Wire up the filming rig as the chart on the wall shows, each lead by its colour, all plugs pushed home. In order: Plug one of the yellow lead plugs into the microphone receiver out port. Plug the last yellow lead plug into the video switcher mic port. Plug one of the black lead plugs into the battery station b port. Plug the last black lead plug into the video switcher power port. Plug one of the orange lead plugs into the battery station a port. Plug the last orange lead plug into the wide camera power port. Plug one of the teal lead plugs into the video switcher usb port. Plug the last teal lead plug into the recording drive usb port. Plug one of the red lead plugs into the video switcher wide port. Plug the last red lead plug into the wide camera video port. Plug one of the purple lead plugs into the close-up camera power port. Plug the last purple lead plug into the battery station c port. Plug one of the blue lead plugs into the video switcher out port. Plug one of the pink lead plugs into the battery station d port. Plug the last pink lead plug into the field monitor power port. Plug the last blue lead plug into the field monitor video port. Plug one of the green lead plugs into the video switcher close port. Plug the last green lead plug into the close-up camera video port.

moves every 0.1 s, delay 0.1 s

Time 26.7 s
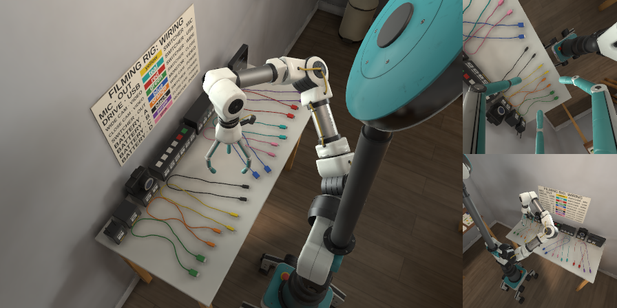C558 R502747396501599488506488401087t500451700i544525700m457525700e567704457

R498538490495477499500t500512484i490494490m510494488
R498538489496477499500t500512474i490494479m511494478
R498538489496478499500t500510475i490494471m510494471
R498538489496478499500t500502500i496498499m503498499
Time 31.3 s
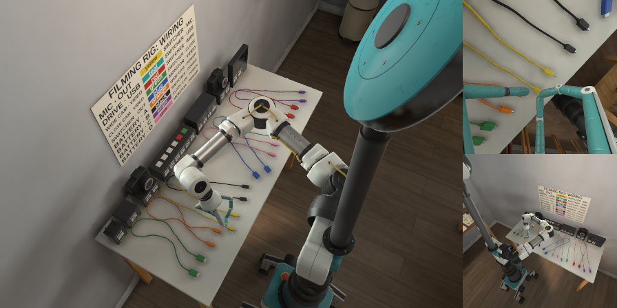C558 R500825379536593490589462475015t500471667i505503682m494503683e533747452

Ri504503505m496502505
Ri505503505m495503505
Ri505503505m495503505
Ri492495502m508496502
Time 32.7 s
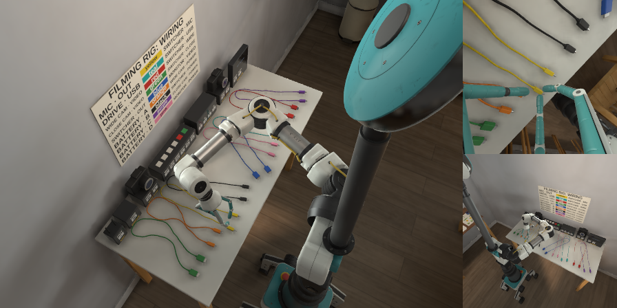C558 R500825379536593490589462475024t500471667i512507699m489507700e533747452

R501506514
R502511525500503500500
R502515531500503500500
R502517528500503501500
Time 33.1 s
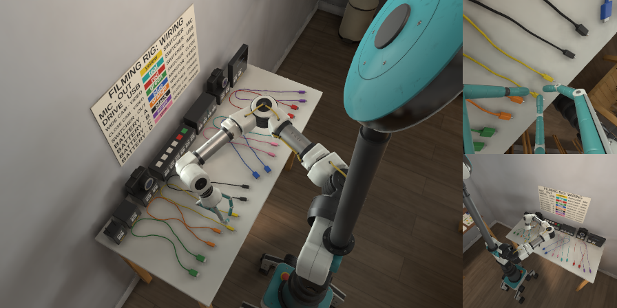C558 R500828386536593489589462473024t500471667i512507699m489507700e537748455

R502517520500502501500
R503514510
R503511503
R502508500
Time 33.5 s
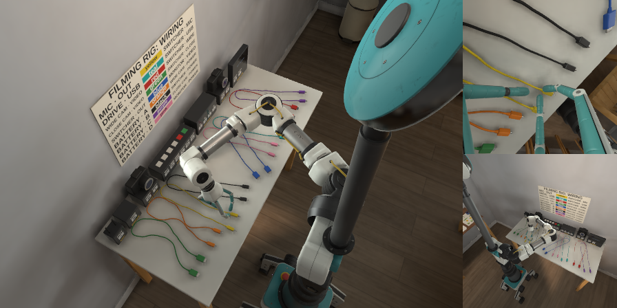C558 R501833391535593488588463472024t500471667i512507699m489507700e541751458

R502505498
R501503498
R501502498
hold
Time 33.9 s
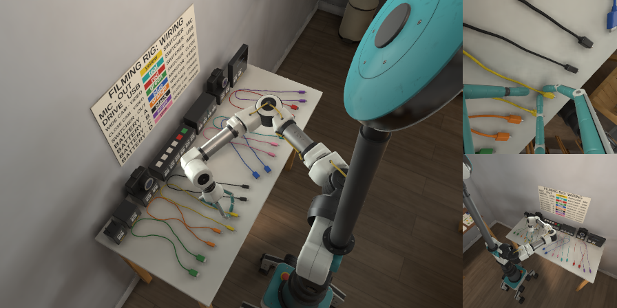C558 R501834391535593488588463472024t500471667i512507699m489507700e541752458

hold
hold
Ri491495498m502499500
Rm514492497
Ri494496499m514491496
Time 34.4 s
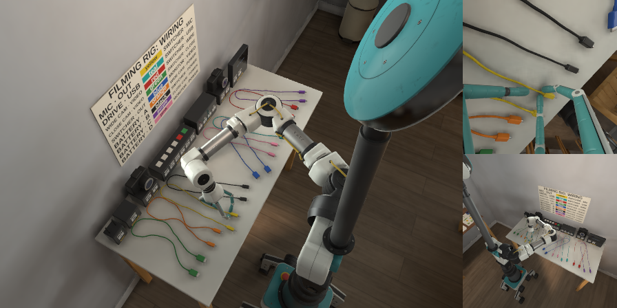C558 R501835391535593488588463472018t500471667i506503698m491506700e541752458

Ri494497499m515490495
Ri489497498m517490493
Ri485497496m518490492
Ri481497495m519491491
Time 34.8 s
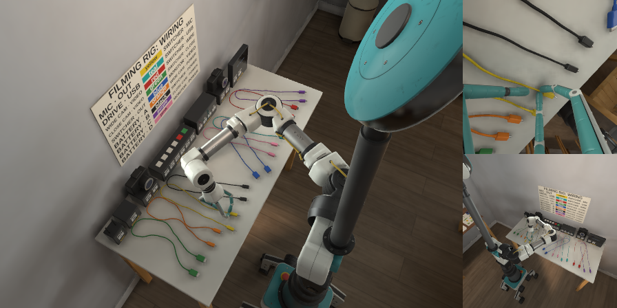C558 R501834391535593488588463472015t500471667i507501699m495501699e541752458

Ri478498493m520493491
Ri476499491m521494491
Ri475501491m522496491
hold
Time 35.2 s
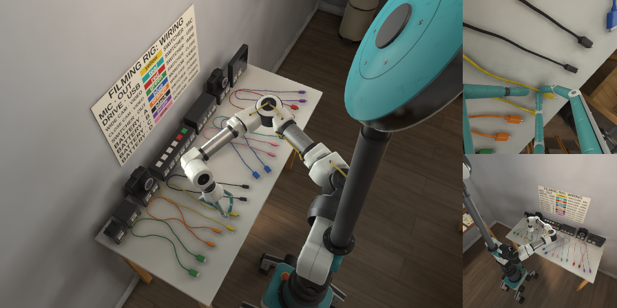C558 R501834391535593488588463472015t500471667i506502699m494502699e541752458

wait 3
R501500499
R501498499
R501495499
R501490498500499500500
R501484498500496500500
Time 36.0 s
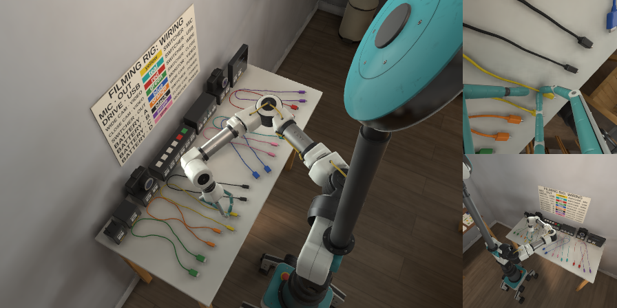C558 R501834391535593488588463472015t500471667i506502699m494502699e541751458

R501477496500487500500
R502474495500477500500
R504472493501463500500e481480484
R504473492501451500500e476478479
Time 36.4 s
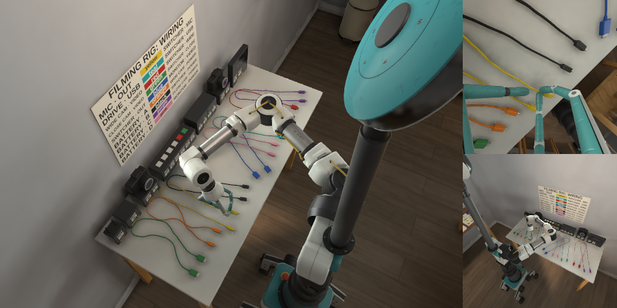C558 R502827391536593494592463486015t500471667i506502699m494502699e538747456

R503476492501442499500e475478477
R501479493501437499500e477471475
R496485496501434499500e481467476
R491489498500433499500e485470478
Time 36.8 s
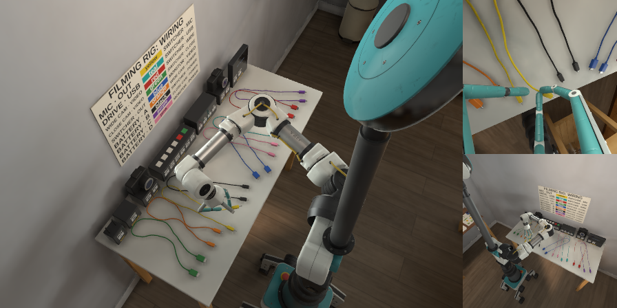C558 R502820390533593517583463542015t500471667i506502699m494502699e530738448

R487494501500433499500e492477486
R483496504500433499500
R480497507500433500500
R477498508500433500500
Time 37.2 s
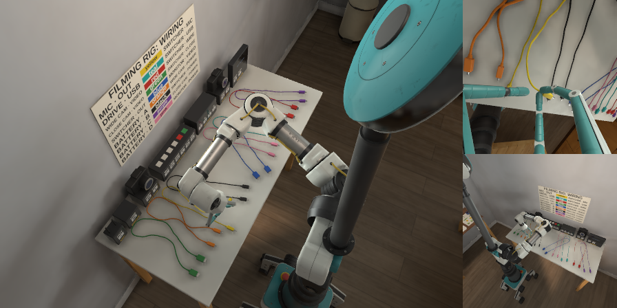C558 R497818392514593535532463587015t500471667i506503699m494502699e528732444

R474499508500435500500
R473499506500439500500
R474499499500447500500
R474499490500457501500
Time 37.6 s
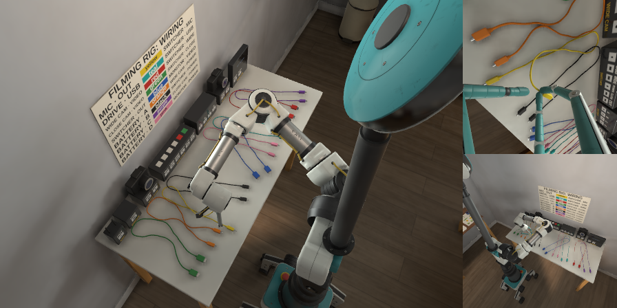C558 R487818395488593535468463587015t500471667i505503699m494502699e533731448

R467500478500469501500
R459501468500478501500
R456502462500484500500
R459502459500487500500
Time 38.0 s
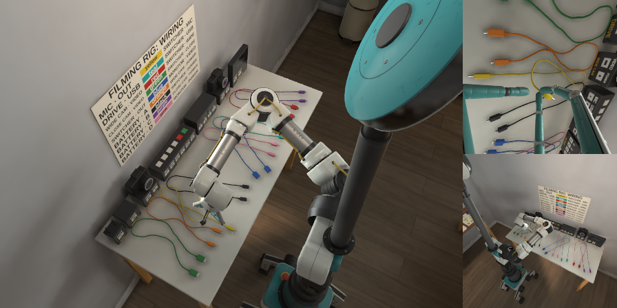C558 R477819390477593529442463572015t500471667i505503699m494502699e531731447

R462502458500488500500
R463502458500489501500
R457502458500489501500
R451501458500489501500
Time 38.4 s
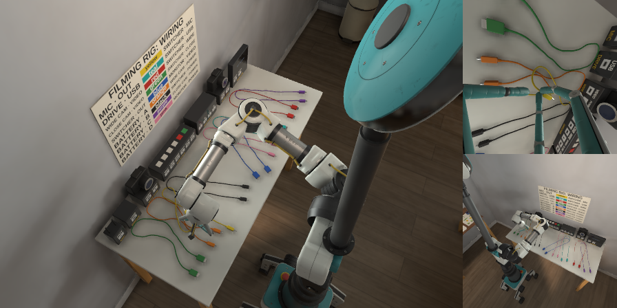C558 R464820377474593525432463563015t500471667i505504699m494502699e521733436

R445501458500489501500
R440502457500489501500
R437502457500489501500
R435503459500489501500
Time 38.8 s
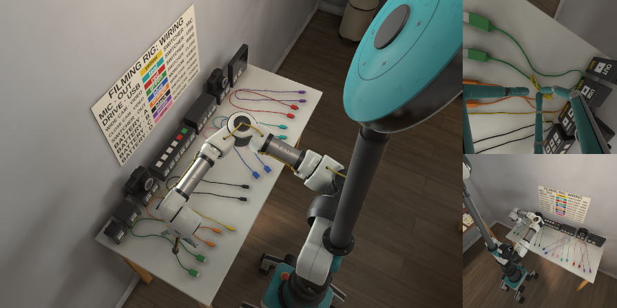C558 R444820362470593522424463554015t500471667i505504699m494501699e509737419

R438505465500490501500
R443507474500492501500
R453510485499494501500
R464511494
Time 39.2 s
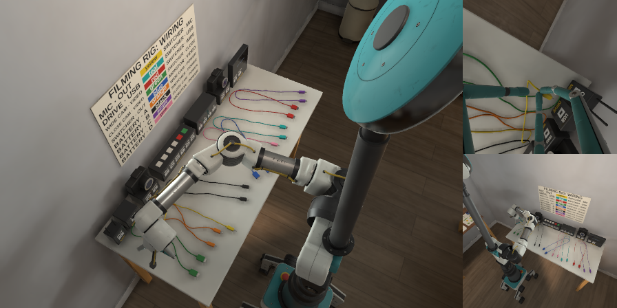C558 R426822352469593519419464546015t500471667i505504699m494501699e504741406

R475510500
R485508503
R492504502
R497502501
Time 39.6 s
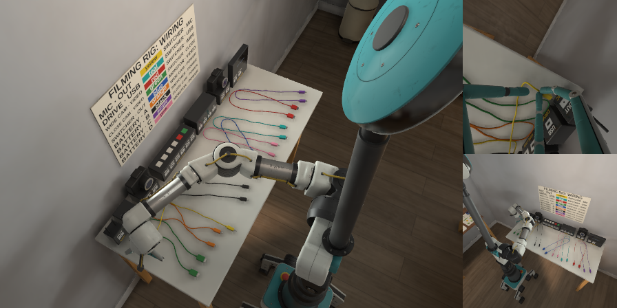C558 R416826350468593517418464544015t500471667i505504699m494501699e502745400

hold
R501500499501500501500
R501499500
hold
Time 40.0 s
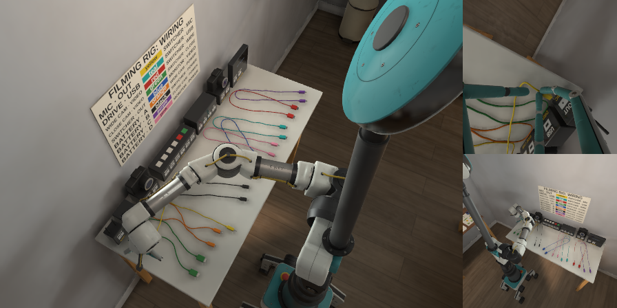C558 R415826351467593518418463544015t500471667i505504699m494501699e502746400

hold
hold
hold
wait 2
R498498502500497500500
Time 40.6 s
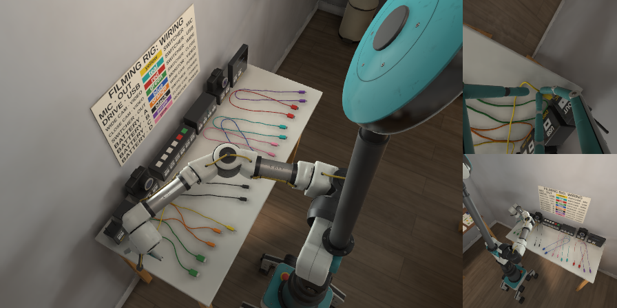C558 R415826351467593518418463544015t500471667i505504699m494501699e502746400

R495498505500494501500
R493497508501491501500
R493497509501490501500
R492497509501490502500
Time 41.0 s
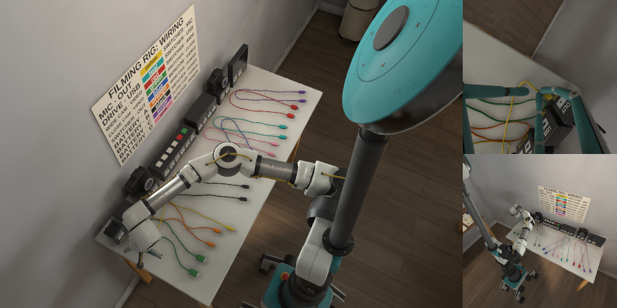C558 R414826352466593517416462540015t500471667i505504699m494501699e503746402

R493497509501490502500
R494498507
R495499505
R496500502500498500500
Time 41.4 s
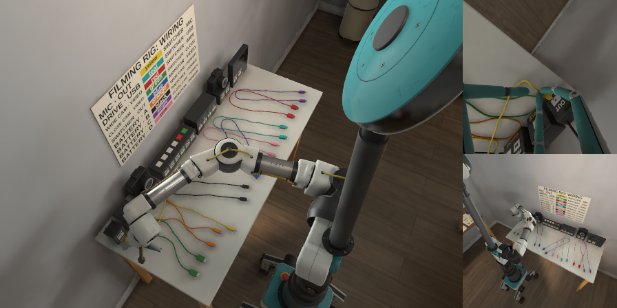C558 R411825356462592514413460530015t500471667i505504699m494501699e503746405

R497501501
R497501501
R498500501
R497499501
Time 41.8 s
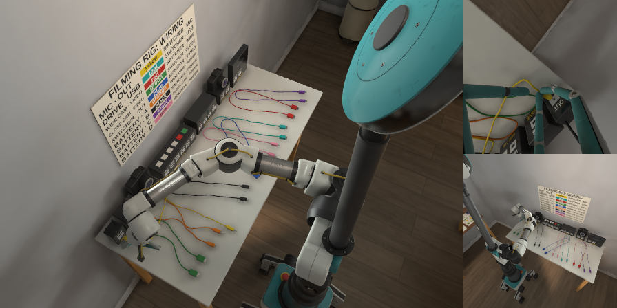C558 R410826356463592513413460529015t500471667i505504699m494501699e503747405

hold
R497499500
R497499500
hold
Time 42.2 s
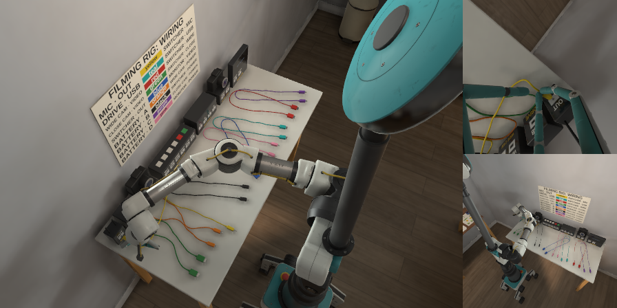C558 R409826357463592513413460529015t500471667i505503699m493501699e503747405

hold
hold
R498498502i497497498m507503498
R496498503i496496496m510504496
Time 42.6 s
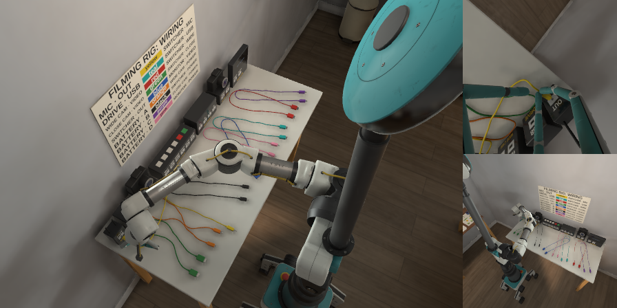C558 R408826357463592513413460529014t500471667i505503699m493500699e503747405

R494498504500501500500i494495495m513506495
R493498503500502500500i488497495m514508495
R493498503500503500500i483499494m514510496
R492498504500503501500i478501495m513511498
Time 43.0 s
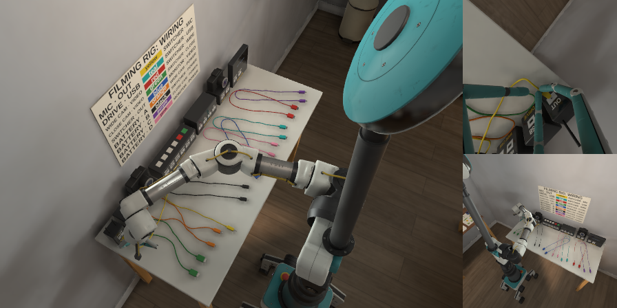C558 R407826357463592513413461530015t500471667i509500698m496498696e503747403

R491498505500503501500
R490498505501503501500
R489498506501504501500i494503499m503505502
R489498507501504501500i490507498m505511502
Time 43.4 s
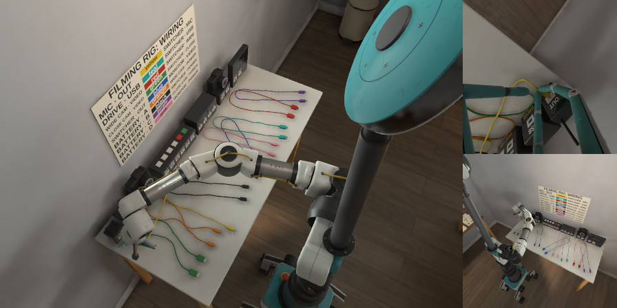C558 R406825358464592514414461533016t500471667i507497698m495496696e502748401

R488499507501504501500i488511497m505516503
R488499508501504501500i488511497m502517504
R487499509m500519505
R486499510501503502500i489512499m498520506
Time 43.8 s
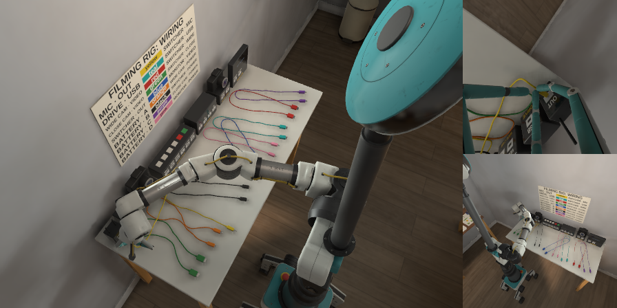C558 R404825358465592515415462535020t500471667i507493697m495491696e502748399

R487499510501503502500
R490500509
R496502507
R502503503
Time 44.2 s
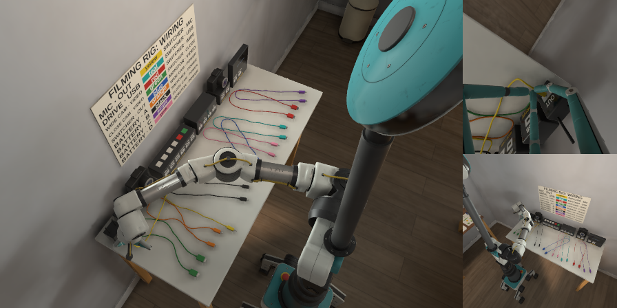C558 R403824358465592516415462537023t500471667i502490694m492487697e501748397

R506504501
R509504498
R508503498i506506504m509509497
R506502498i509504505m512511495
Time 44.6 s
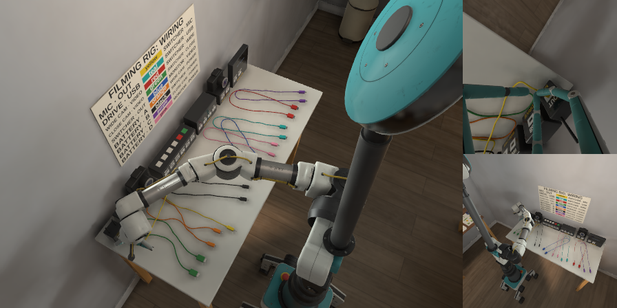C558 R406825358464592516416461538014t500471667i499502696m491500701e502747400

Ri510501505m514510495
Ri507499504m508503497
Ri499496501m507498499
Ri491493497m504495500
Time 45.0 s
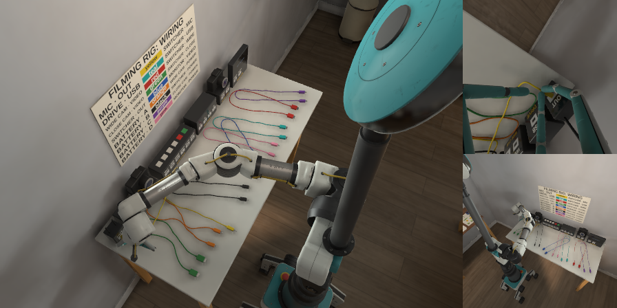C558 R407825358464592517416460538017t500471667i511504702m499505696e502747401

Ri485494493m502492501
Ri484497493m501491501
Ri491501496m501491501
R501502499i498504499m502492499
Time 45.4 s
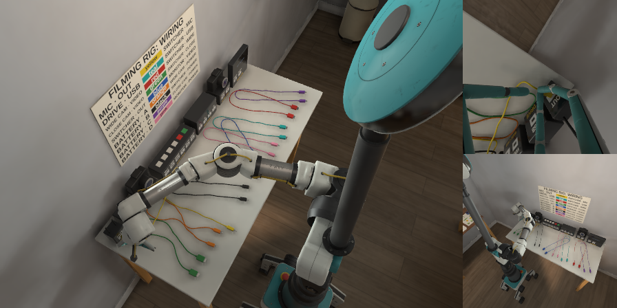C558 R406825358464592517417460538012t500471667i502496697m496502700e502747401

Ri509510503m494502500
Ri509510503m492505498
Rm493507498
Rm495506500
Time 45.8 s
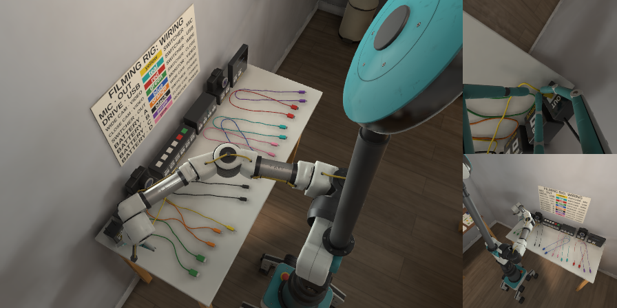C558 R406826358464592517416460538020t500471667i509505699m491503699e502747401

Rm499502501
Rm501499501
hold
Rm502499500
Rm501500500
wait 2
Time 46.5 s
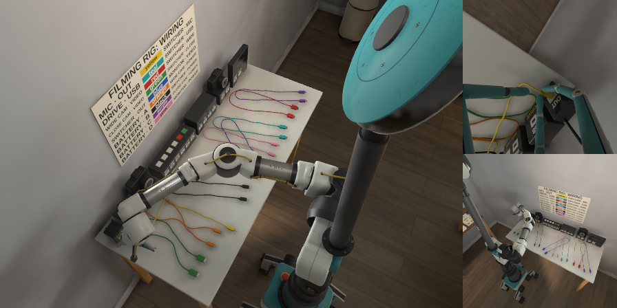C558 R406826358464592517416460538024t500471667i511506699m489507699e502747401

R502498499
R503495498
R505489497
R508483495500501500500
R515478494500505500500
R521476493500511500500
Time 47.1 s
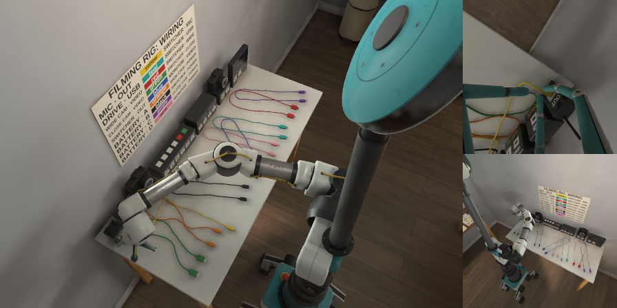C558 R408823357464592517417460538024t500471667i511506699m489507699e503744402

R528477494500520500500
R534482495500530500500
R538489496500539499500
R541495498500547499500
